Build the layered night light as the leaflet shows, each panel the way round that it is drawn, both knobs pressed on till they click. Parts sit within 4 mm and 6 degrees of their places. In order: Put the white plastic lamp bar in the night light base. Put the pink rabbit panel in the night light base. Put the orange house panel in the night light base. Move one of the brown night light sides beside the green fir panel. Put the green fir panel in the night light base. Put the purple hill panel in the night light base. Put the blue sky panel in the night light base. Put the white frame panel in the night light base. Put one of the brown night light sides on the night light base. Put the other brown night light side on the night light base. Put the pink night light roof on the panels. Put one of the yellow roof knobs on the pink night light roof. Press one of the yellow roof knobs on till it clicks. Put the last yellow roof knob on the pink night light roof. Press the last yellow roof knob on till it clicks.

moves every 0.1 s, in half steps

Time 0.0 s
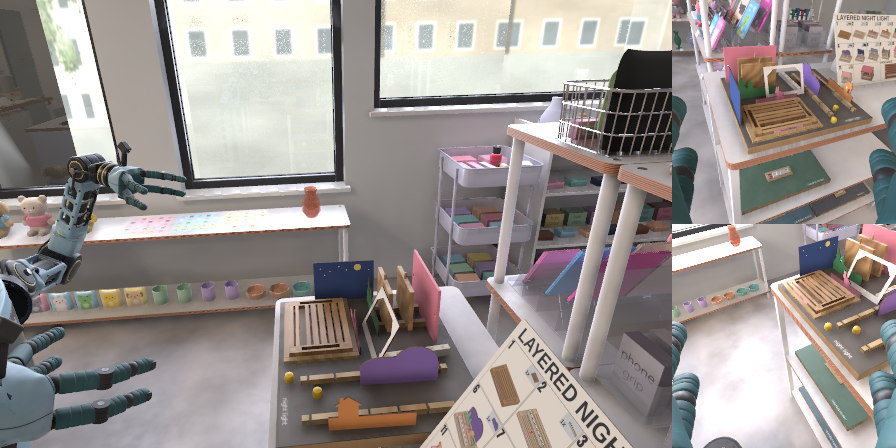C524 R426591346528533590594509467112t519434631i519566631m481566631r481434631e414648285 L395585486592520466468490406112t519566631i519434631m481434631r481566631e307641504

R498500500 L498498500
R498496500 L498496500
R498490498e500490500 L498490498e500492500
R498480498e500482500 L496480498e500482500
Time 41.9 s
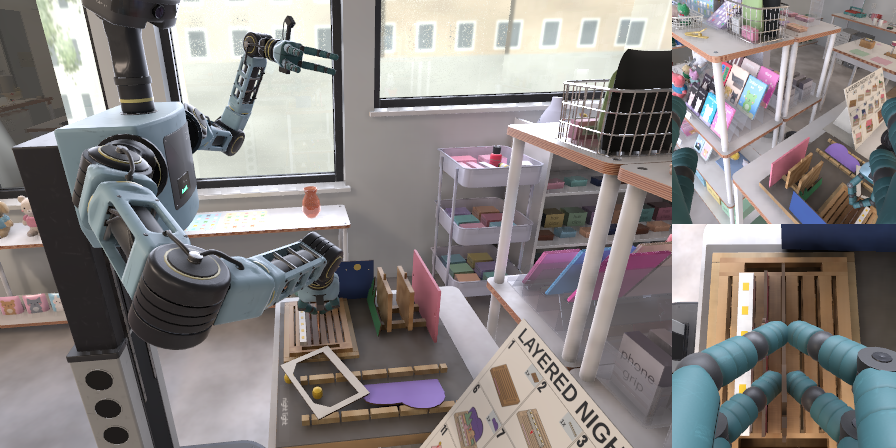C524 R486637446494581558599500510000t519496631i519509631m481507632r481492632e453571350 L486519536574520435436490424112t519566631i519434631m481434631r481566631e411575585

R499516492
hold
R498506496502500500500
hold
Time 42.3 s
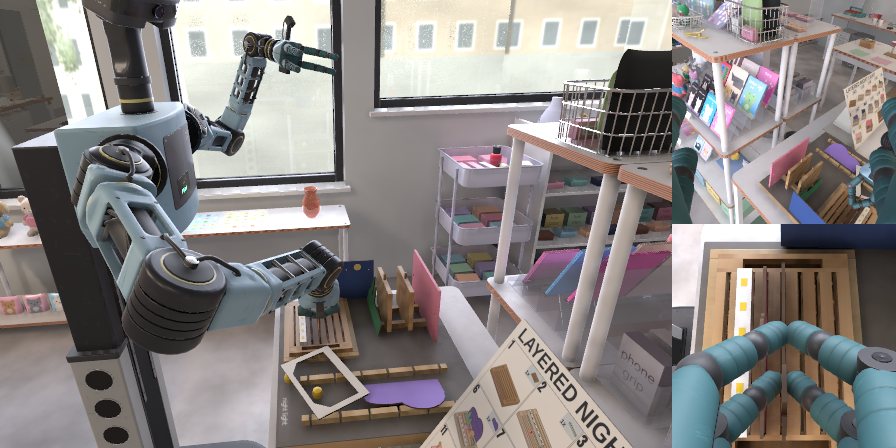C524 R486639445495579561599499510000t519496631i519509631m481507632r481492632e452571349 L486519536574520435436490424112t519566631i519434631m481434631r481566631e411575585

hold
hold
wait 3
Rt500499500i500499499m500496498r500504498
Rt500494500i500503500m500501499r500499499
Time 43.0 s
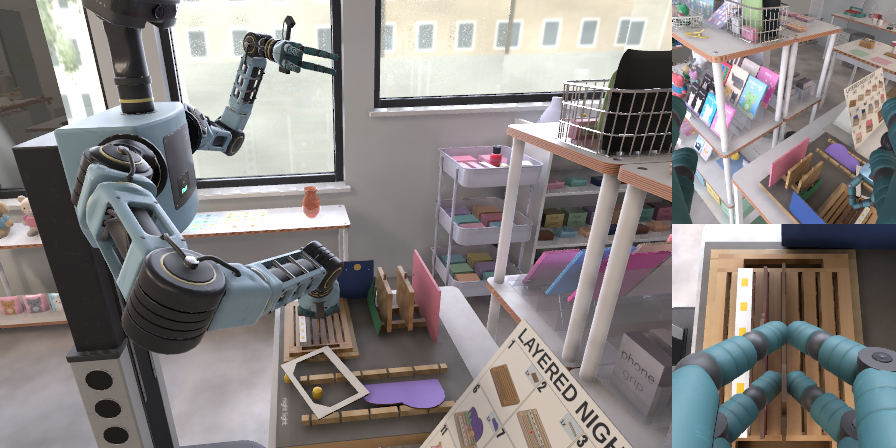C524 R486639445494579561599499510000t519495631i519509630m481508632r481492632e451571349 L486519536574520435436490424112t519566631i519434631m481434631r481566631e411575585

Rt500491500i500505500m500505499r500495499
Rt500492500m500505499
Rr500496500
Rm500502500r500498500
hold
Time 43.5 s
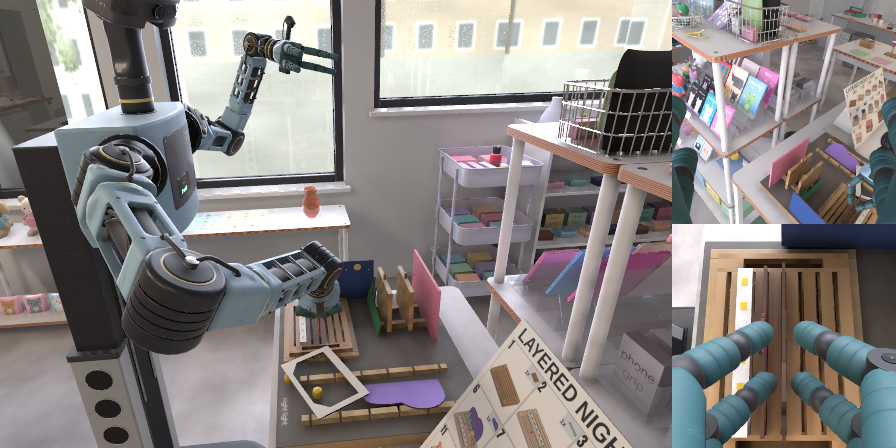C524 R486639445495579561599499510011t519487631i519513631m481513631r481487631e451571349 L486519536574520435436490424112t519566631i519434631m481434631r481566631e411575585

Rt500501500
Ri500499500
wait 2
R498488500
R498474500
R502458500
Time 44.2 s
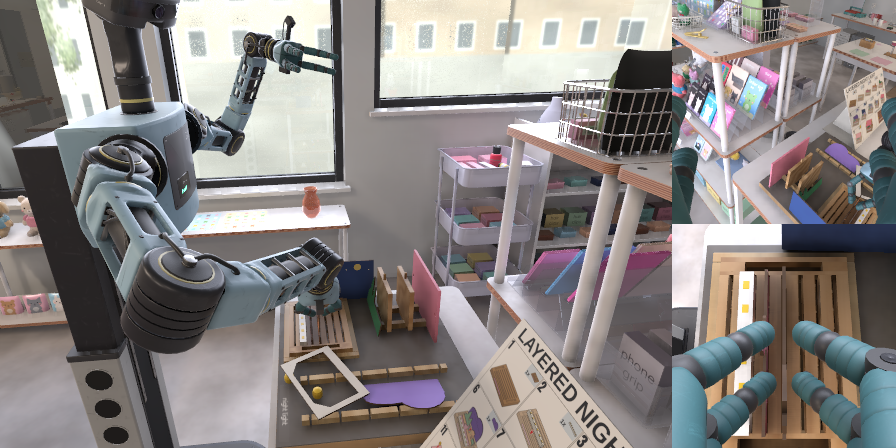C524 R486638445494579561599499510010t519487631i519513631m481513631r481487631e451571349 L486519536574520435436490424112t519566631i519434631m481434631r481566631e411575585

R510444503t500495500i500506500m500506500r500494500
R529430511
R552422521498500500500
R579424534t500498500r500498500e554484541
